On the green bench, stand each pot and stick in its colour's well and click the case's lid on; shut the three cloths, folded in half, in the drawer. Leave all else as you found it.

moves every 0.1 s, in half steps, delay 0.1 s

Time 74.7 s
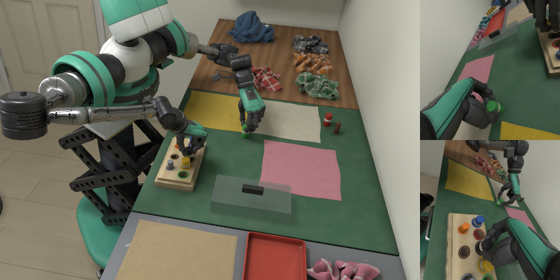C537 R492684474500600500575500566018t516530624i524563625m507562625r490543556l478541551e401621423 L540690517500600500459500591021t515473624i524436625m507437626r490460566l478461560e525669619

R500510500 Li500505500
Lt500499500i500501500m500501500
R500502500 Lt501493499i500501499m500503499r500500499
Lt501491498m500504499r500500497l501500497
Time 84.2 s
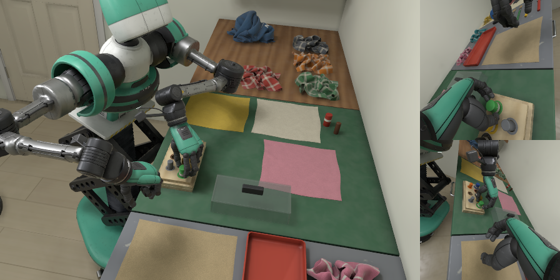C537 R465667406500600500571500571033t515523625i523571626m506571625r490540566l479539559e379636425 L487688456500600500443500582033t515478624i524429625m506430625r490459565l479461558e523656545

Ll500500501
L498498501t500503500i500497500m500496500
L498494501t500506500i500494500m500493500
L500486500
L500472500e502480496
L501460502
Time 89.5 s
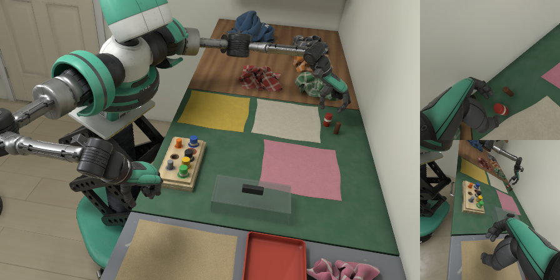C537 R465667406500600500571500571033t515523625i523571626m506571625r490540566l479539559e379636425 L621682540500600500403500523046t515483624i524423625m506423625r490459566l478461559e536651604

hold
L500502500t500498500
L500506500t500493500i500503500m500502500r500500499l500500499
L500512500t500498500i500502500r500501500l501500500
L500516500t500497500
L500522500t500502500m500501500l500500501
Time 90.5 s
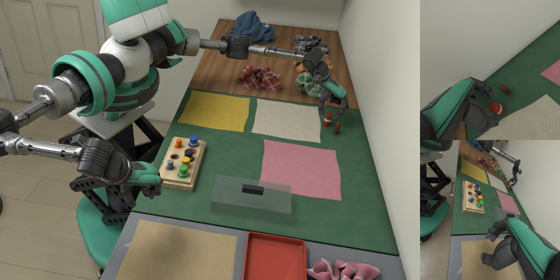C537 R465667406500600500571500571033t515523625i523571626m506571625r490540566l479539559e379636425 L621689540500600499403500522041t515481624i524425625m506425625r490460566l478461560e535653604

L499508498
hold
hold
hold
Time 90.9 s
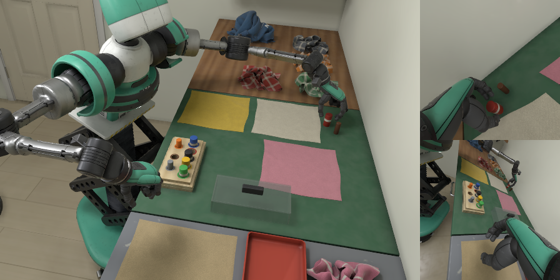C537 R465667406500600500571500571033t515523625i523571626m506571625r490540566l479539559e379636425 L621690540500600499403500523041t515481624i524425625m506425625r490460566l478461560e535654604

Lt500496500i500505500m500504500
hold
Lt500496500i500505500m500504500
Lt500496500i500505500m500504500
Li500505500m500504500
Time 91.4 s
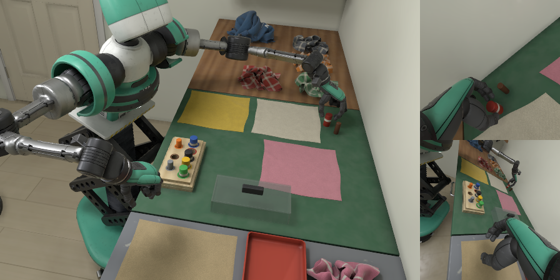C537 R465667406500600500571500571033t515523625i523571626m506571625r490540566l479539559e379636425 L621690540500600499403500523032t515477624i524431625m506429625r490460566l478461560e535654604

Lt500496500i500505500m500504500
Lt500496500i500505500m500504500
Lt500496500i500505500m500504500
Lt500496500i500505500m500504500
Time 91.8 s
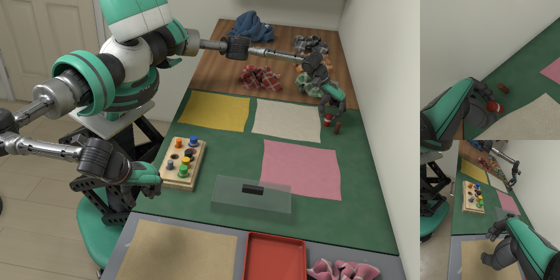C537 R465667406500600500571500571033t515523625i523571626m506571625r490540566l479539559e379636425 L621690540500600499403500523022t515473624i524437625m506435625r490460566l478461560e535654604

Lt500501500i500505500m500499500
Lt500497499i499501499m500501499
Lt500491498i499503499m500504499r500500498l501500498
Lt501488497i499503498m500505498r500500497
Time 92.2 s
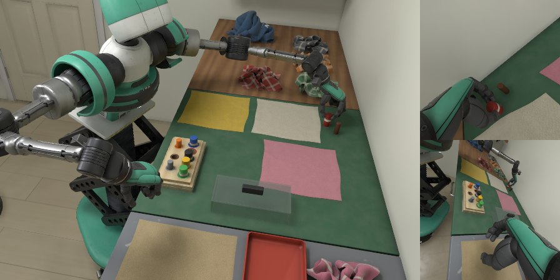C537 R465667406500600500571500571033t515523625i523571626m506571625r490540566l479539559e379636425 L621690540500600499403500523020t515472624i524440625m506436625r490459566l478461560e535654604

Lm500504499r500500497l501499497
Li499505499m500505499r500500497
Li499505499r500500497l501500498
Lm499506498r500500497l500500498
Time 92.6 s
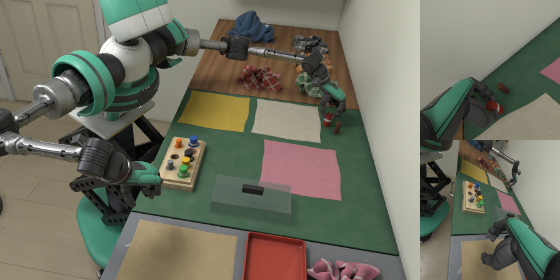C537 R465667406500600500571500571033t515523625i523571626m506571625r490540566l479539559e379636425 L621690540500600499403500523018t515470624i524440625m507436625r490460562l479460556e535654604

hold
Lr500500497l500500498
L500496500501500502500
L500490500t501490498r500499497l500499498
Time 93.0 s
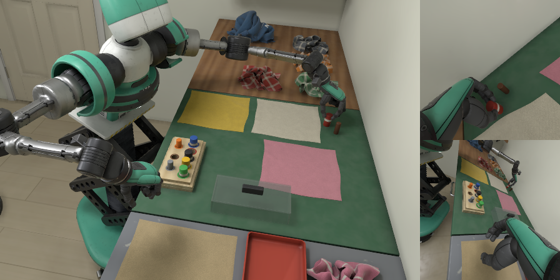C537 R465667406500600500571500571033t515523625i523571626m506571625r490540566l479539559e379636425 L621690540500600499403500523017t515470624i524440625m506436625r490460559l479460554e535654604

L500478500i499505498l500499498
L498462501t500489497
L498446501r500499499l500499499e504476499
L500436500e503468498
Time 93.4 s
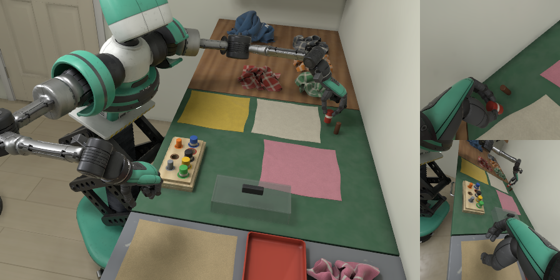C537 R465667406500600500571500571033t515523625i523571626m506571625r490540566l479539559e379636425 L621685540499600500403499523017t515470624i523440625m506436625r490459557l478459552e535652603

L491436497e504474495
L476438489m500506497r499499499l500500499
L454456480500498500500
L433476470
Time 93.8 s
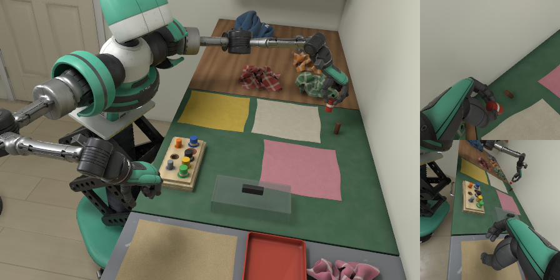C537 R465667406500600500571500571033t515523625i523571626m506571625r490540566l479539559e379637425 L616671538500600500402500522017t515470624i523440625m506436625r490458556l478458551e536647604

L418494463500498500500t500488497i499505499m500507498r500499500
L413500462500498500500t500487496i499506498
L413500462501498502500m500508497
L413500462501498502500t501487496e499500506
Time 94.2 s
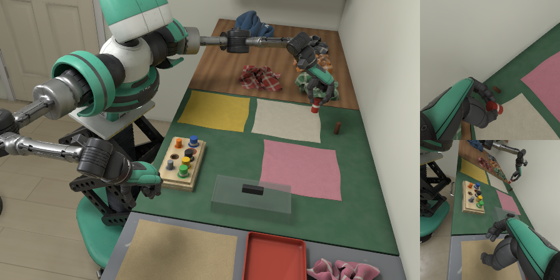C537 R465667406500600500571500571033t515523625i523571626m506571625r490540566l479539559e379637425 L598670530500600500402500521017t515470624i523441625m506436625r490457556l478458551e535649607

L413500462501496502500
L411500463
L412500460500498500500
L412500460500498500500
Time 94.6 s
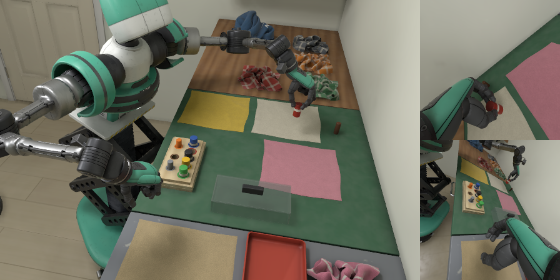C537 R465667406500600500571500571033t515523625i523571626m506571625r490540566l479539559e379637425 L582670523500600500402500519017t515470624i523441625m506436625r490457556l478458551e535649607

L412500460501498502500
L413500462501498502500e506498470
L414500461499498503500e506496462
L413498462501498502500e507496460
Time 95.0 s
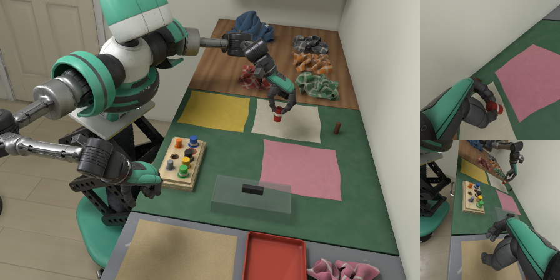C537 R465667406500600500571500571033t515523625i523571626m506571625r490540566l479539559e379637425 L564670515500600500401500517017t515470624i523441625m506436625r490457556l478458551e536649602

L412498460501498502500e508480457
L412498460500496500500e507456460
L414498461e505444456
L413498462e501438454
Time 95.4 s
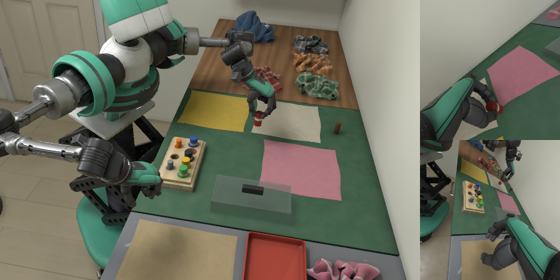C537 R465667406500600500571500571033t515523625i523571626m506571625r490540566l479539559e379637425 L544670506500600500401500514017t515470624i523441625m506436625r490457556l478458551e538642591

L413498462499498503500e495436446
L413498462e489428443
L414500461500498500500e482426436
L413498462500498500500e474422435
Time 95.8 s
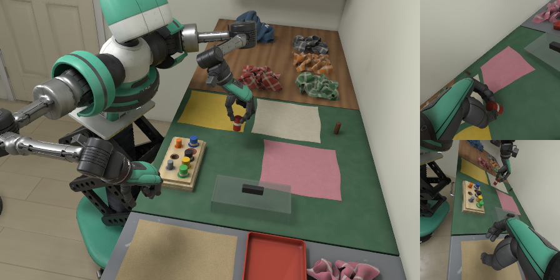C537 R465667406500600500571500571033t515523625i523571626m506571625r490540566l479539559e379637425 L525670498500600500401500513017t515470624i523441625m506436625r490457556l478458551e536627579

Re501500502 L412498460e465422432
L413496462501498502500e456422433
L413498462501496502500e445422431
L413498462e448450429
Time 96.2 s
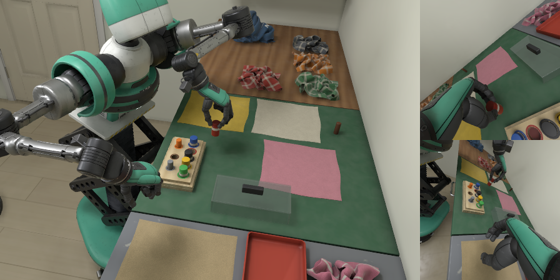C537 R465668406500600500571500571033t515523625i523571626m506571625r490540566l479539559e379637425 L509670491500600501401500511017t515470624i523441625m506436625r490457556l478458551e530615568

L422502465498498501500e459480434
L436516472498498501500e472500447
L459524481e481508460
L479532490
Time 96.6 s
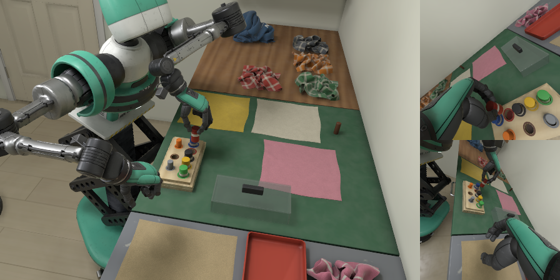C537 R465667406500600500571500571033t515523625i523571626m506571625r490540566l479539559e379636425 L494672484500600500400500509017t515470624i523441625m506436625r490457556l478458551e521608555

L493532497
L498528501
L498522501
L498516501
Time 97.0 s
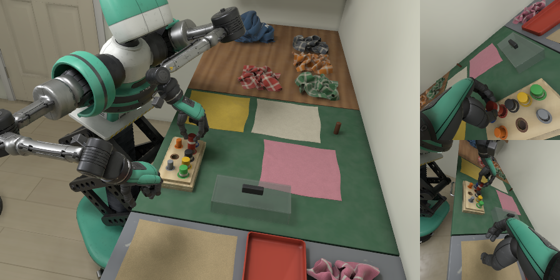C537 R465667406500600500571500571033t515523625i523571626m506571625r490540566l479539559e379637425 L493679484500600500400500509017t515470624i523441625m506436625r490457556l478458551e520612551

L500508500
hold
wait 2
L501502502
L501504502
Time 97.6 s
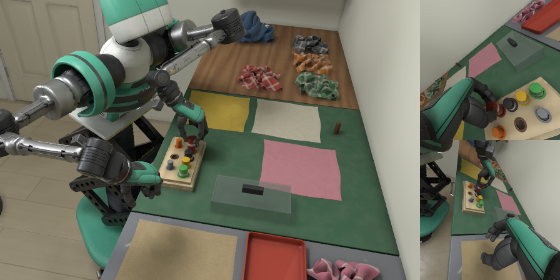C537 R465667406500600500571500571033t515523625i523571626m506571625r490540566l479539559e379637425 L493680484500600500400500509017t515470624i523441625m506436625r490457556l478458551e520612550

L500508500
L500510500
L500512500
L498512501
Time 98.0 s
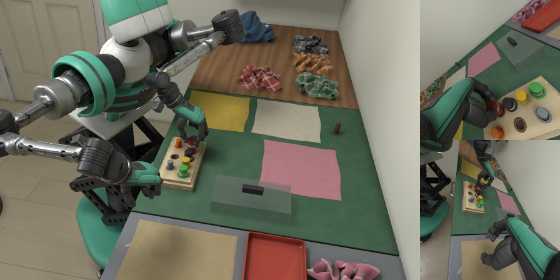C537 R465667406500600500571500571033t515523625i523571626m506571625r490540566l479539559e379637425 L493682484500600500400499509017t515470624i523441625m506436625r490457556l478458551e520613550

L498514501
L500514500
L500514500
L500512500
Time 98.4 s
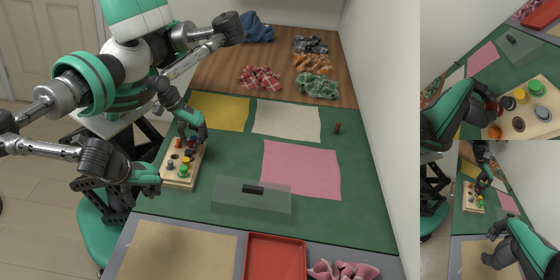C537 R465667406500600500571500571033t515523625i523571626m506571625r490540566l479539559e379637425 L493685484500600500400500509017t515470624i523441625m506436625r490457556l478458551e520614549

L500510500
hold
L499502503
Lt500487496i499505499m500509496
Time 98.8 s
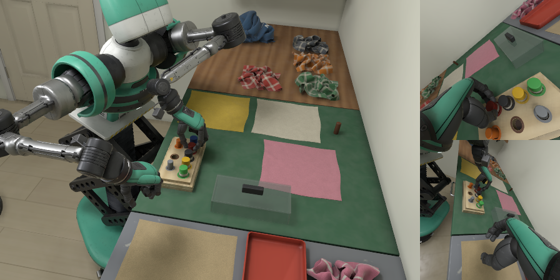C537 R465667406500600500571500571033t515523625i523571626m506571625r490540566l479539559e379637425 L493687484499600500400499509017t515470624i523441625m506436625r490457556l478458551e521615549

hold
L500500500
Lt500490498i500504499m500506498
Lt500497499i500501499m500502499
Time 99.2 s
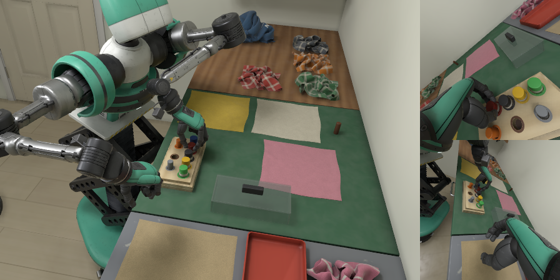C537 R465667406500600500571500571033t515523625i523571626m506571625r490540566l479539559e379637425 L493687484500600500400500509017t515470624i523441625m506437625r490457556l478458551e521615549

Lt500501500i500499500m500499500
Li500498500m500499500
Lt500501500i500498500m500498500
Lt500502500i500497500m500498500
Lt500506500i500493500m500494500r500501501l500501501
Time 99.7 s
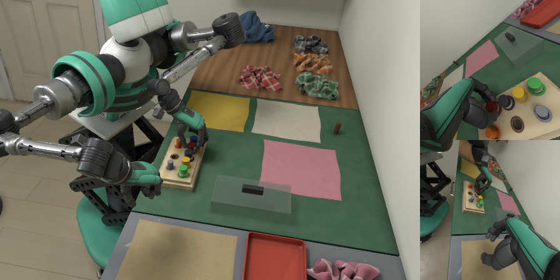C537 R465667406500600500571500571033t515523625i523571626m506571625r490540566l479539559e379637425 L493687484499600500400499509021t515473624i524439625m506435625r490457556l478458551e521615549

Li500491500r500500503
Lt500503500m500497500r500501504l500501504
Lr500501503l501501503
Lr500503504l501501506
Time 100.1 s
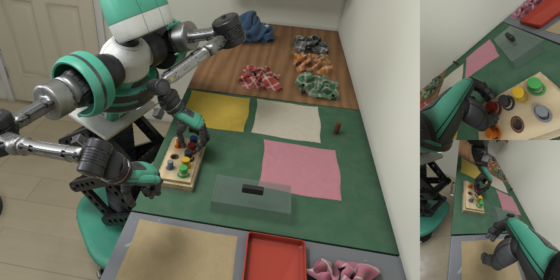C537 R465667406500600500571500571033t515523625i523571626m506571625r490540566l479539559e379637425 L493687484499600500400499509033t514478624i524430625m506429625r490458559l478460553e521615549

Lr500502504
Lr500502503l501500504
Lr500500502
Lr500500502
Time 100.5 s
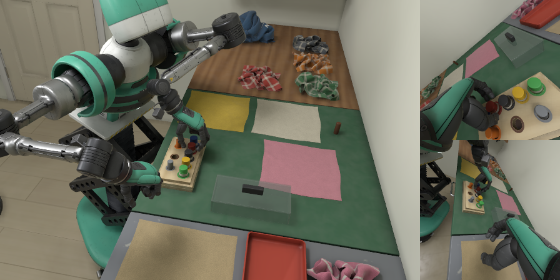C537 R465667406500600500571500571033t515523625i523571626m506571625r490540566l479539559e379637425 L493687484500600500400499509034t514478624i524429625m506429625r490461564l479461559e521615549

L500498500t501503500i500497500m500497500
L500492500
L500486500
L500474500i500499500r500499501e493482504
L501462502
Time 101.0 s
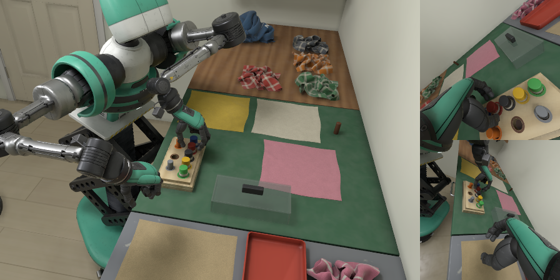C537 R465667406500600500571500571033t515523625i523571626m506571625r490540566l479539559e379637425 L493685484500600500400499509039t515481624i524427625m506426625r490460565l479461559e520614549

L511452505
L528452510500502500500
L555466519500504500500
L577484526500506500500
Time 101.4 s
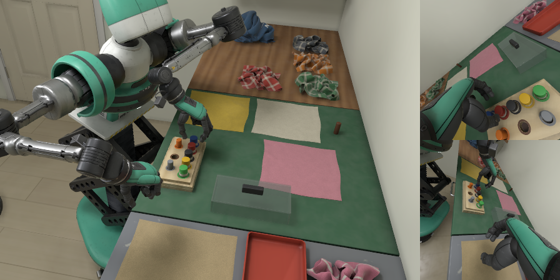C537 R465667406500600500571499571033t515523625i523571626m506571625r490540566l479539559e379637425 L495677484500600500400500510040t515481624i524426625m506426625r490460566l479461559e521611553

L586498530500506500500
L587500531500506500500
L587500531502506499500e524506570
L589500530502506499500e520506571
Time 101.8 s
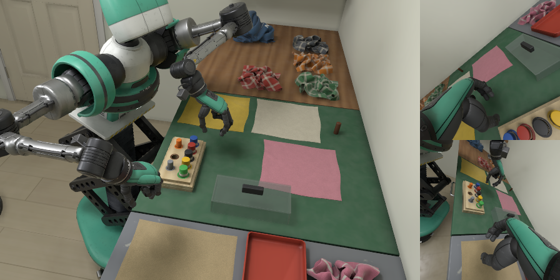C537 R465667406500600500571499571033t515523625i523571626m506571625r490540566l479539559e379637425 L515675491499600500401499515040t515481624i524426625m506426625r490460566l479461559e530612571

L588500528499506498500e516508568
L586502529499506498500
L587500531499506498500
L587500531500506500500
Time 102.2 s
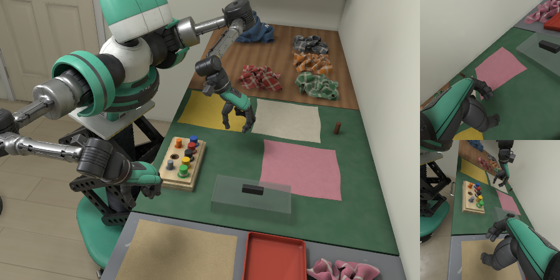C537 R465667406500600500571499571033t515523625i523571626m506571625r490540566l479539559e379636425 L533675497500600500402500519040t515481624i524426625m506426625r490460566l479461559e533615585

L589500530500506500500
L588500528500508500500
L588500528e500510543
L586500530499506498500
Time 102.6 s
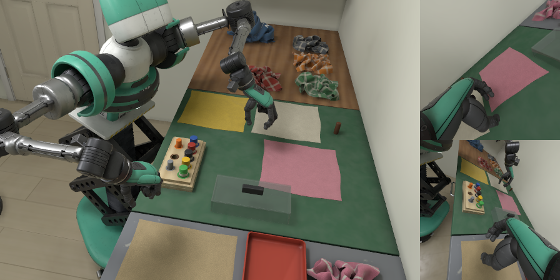C537 R465667406500600500571499571033t515523625i523571626m506571625r490540566l479539559e379636425 L549676502499600501403499524040t515481624i524426625m506426625r490460566l479461559e534619594

L586498530499506498500
L587500531500506500500
L589500530500506500500
L588500528499506498500
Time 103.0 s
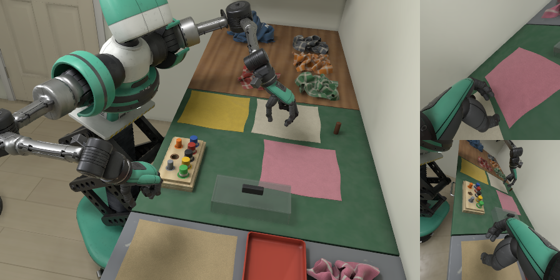C537 R465667406500600500571500571033t515523625i523571626m506571625r490540566l479539559e379637425 L570676509499600501404499528040t515481624i524426625m506426625r490460566l479461559e534622602

L586500530499506498500e499510513
L586500530499506498500e500506507
L586500530499506498500
L586500530500508500500
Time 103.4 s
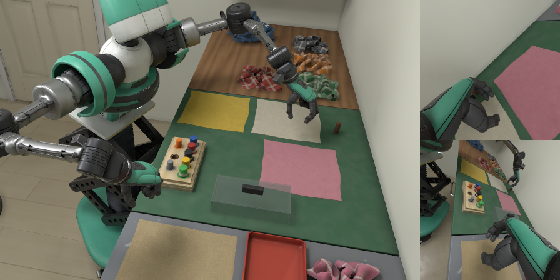C537 R465667406500600500571500571033t515523625i523571626m506571625r490540566l479539559e379637425 L589676515500600500406500533040t515481624i524426625m506426625r490460566l479461559e534625604

L589500530500508500500
L588500528499506498500
L586500530499506498500
L585500528499506498500
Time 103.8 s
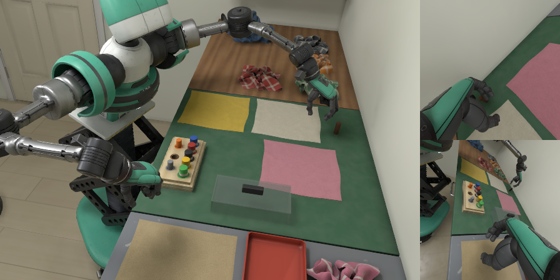C537 R465667406500600500571500571033t515523625i523571626m506571625r490540566l479539559e379637425 L605676521499600500407499537040t515481624i524426625m506426625r490460566l479461559e535627602

L580506527499506498500
L568512523
L547518517502502499500
L530522509e502508475
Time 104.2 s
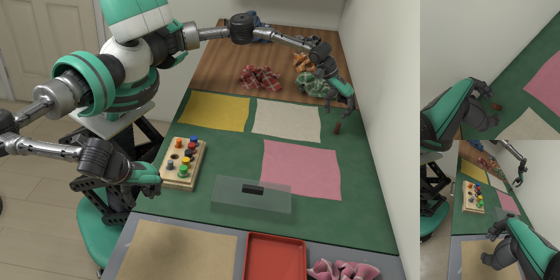C537 R465667406500600500571500571033t515523625i523571626m506571625r490540566l479539559e379637425 L621677526500600500409500541040t515481624i524426625m506426625r490460566l479461559e537631594

L517518503
L508512502499500498500
hold
L501500502
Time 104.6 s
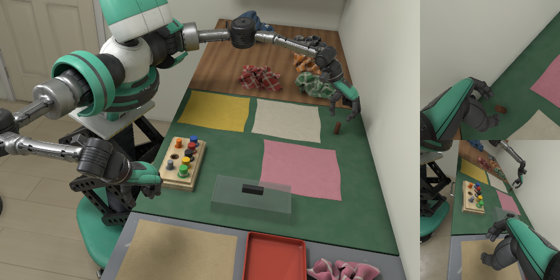C537 R465667406500600500571500571033t515523625i523571626m506571625r490540566l479539559e379636425 L626681527500600500409500541040t515481624i524426625m506426625r490460566l479461559e537633591

hold
hold
L500502500t500497500i500502500m500502500
L500506500t500496500m500501500r500500499
L500514500t500498500m500501500r500500499
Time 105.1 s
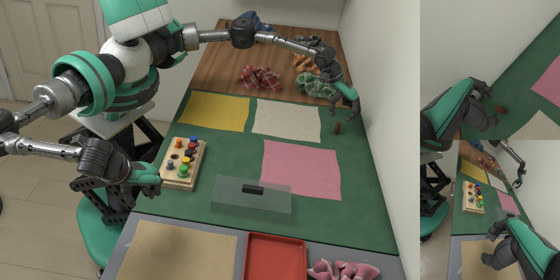C537 R465667406500600500571500571033t515523625i523571626m506571625r490540566l479539559e379636425 L626682528500600500409500541037t515479624i524427625m506427625r490460566l479461559e537633591

L500518500t500497500i500502500m500502500
L501524502t500492498i499504499m500504499r500500498l500500498
L501528502t499501500i499500500m500501500r500500501l500501500
L501528502i500499501r500500501
